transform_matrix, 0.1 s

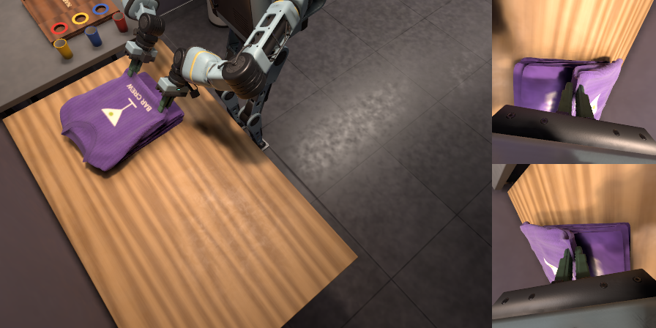R 488 -97 103, 65 2 -76, -76 -2 -65, 7. L 483 120 105, 66 2 -75, 75 2 66, 8. Base. Camera 689 856 1114, -28 -33 -90, -79 62 1
right matrix: 0.029 -0.757 0.653 0.488 -1.000 -0.017 0.024 -0.097 -0.007 -0.653 -0.757 0.103; gripper: 0.007
left matrix: -0.031 0.753 0.658 0.483 1.000 0.020 0.024 0.120 0.005 0.658 -0.753 0.105; gripper: 0.008
base: 0.000 0.000 0.000

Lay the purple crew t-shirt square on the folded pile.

right matrix: 0.029 -0.761 0.648 0.482 -1.000 -0.013 0.028 -0.097 -0.013 -0.648 -0.761 0.101; gripper: 0.008
left matrix: -0.030 0.761 0.648 0.478 1.000 0.021 0.022 0.120 0.004 0.649 -0.761 0.103
